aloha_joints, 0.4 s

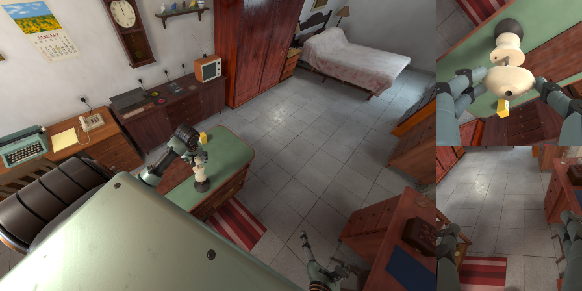R joints -52 0 126 -39 -18 135, 328 -298 279, 85 -18 -50, -23 -97 -3, 126, tips 0 -75 146, 12 74 147, -12 74 147. L joints -4 25 118 22 -105 -45, 407 324 304, 12 8 -99, -57 82 0, 59, tips 0 40 145, 12 -36 147, -12 -36 146. Torso joints 864. Base. Head 30 52. Camera 116 12 941, 53 32 -78, 50 -87 -1
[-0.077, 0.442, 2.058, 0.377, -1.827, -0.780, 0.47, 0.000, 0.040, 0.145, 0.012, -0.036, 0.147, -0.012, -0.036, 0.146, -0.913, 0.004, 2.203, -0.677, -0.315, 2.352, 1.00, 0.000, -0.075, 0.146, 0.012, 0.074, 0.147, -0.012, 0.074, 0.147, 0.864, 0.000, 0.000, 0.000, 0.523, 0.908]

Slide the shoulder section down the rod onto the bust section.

[-0.079, 0.405, 2.058, 0.342, -1.830, -0.815, 0.35, 0.000, 0.023, 0.142, 0.012, -0.021, 0.144, -0.012, -0.022, 0.144, -0.913, 0.004, 2.203, -0.678, -0.313, 2.353, 1.00, 0.000, -0.075, 0.146, 0.012, 0.074, 0.147, -0.012, 0.074, 0.147, 0.864, 0.000, 0.000, 0.000, 0.522, 0.908]
